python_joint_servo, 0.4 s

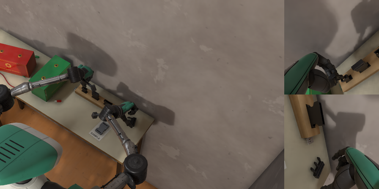R joints 95 22 -99 80 34 -75 41, 665 -114 848, 19 -58 -79, 95 31 1, 54, tips 15 0 125, 15 93 125, 6 43 74, -10 40 66, -21 39 60. L joints 86 34 -70 81 42 -78 39, 676 184 909, 2 23 -97, -100 3 -1, 7, tips 15 -35 124, 24 -57 126, 6 -57 125, -10 -43 56, -22 -42 51. Torso joints 198. Camera -225 -524 2455, 53 23 -82, 51 -86 9
right.servo_j([1.650, 0.386, -1.723, 1.403, 0.589, -1.312, 0.720])
right.gripper.move(0.054)
right.move_thumb(0.015, 0.000, 0.125)
right.move_index(0.015, 0.093, 0.125)
right.move_middle(0.006, 0.043, 0.074)
right.move_ring(-0.010, 0.040, 0.066)
right.move_little(-0.021, 0.039, 0.060)
left.servo_j([1.498, 0.591, -1.229, 1.410, 0.739, -1.365, 0.676])
left.gripper.move(0.007)
left.move_thumb(0.015, -0.035, 0.124)
left.move_index(0.024, -0.057, 0.126)
left.move_middle(0.006, -0.057, 0.125)
left.move_ring(-0.010, -0.043, 0.056)
left.move_little(-0.022, -0.042, 0.051)
torso.move(0.198)

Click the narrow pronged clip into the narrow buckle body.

right.servo_j([1.650, 0.386, -1.722, 1.404, 0.588, -1.312, 0.721])
right.move_thumb(0.015, -0.001, 0.124)
right.move_index(0.015, 0.094, 0.125)
right.move_ring(-0.010, 0.040, 0.065)
left.servo_j([1.489, 0.589, -1.235, 1.411, 0.724, -1.364, 0.691])
left.gripper.move(0.000)
left.move_thumb(0.016, -0.051, 0.119)
left.move_index(0.022, -0.050, 0.123)
left.move_middle(0.005, -0.050, 0.122)
left.move_ring(-0.010, -0.043, 0.055)
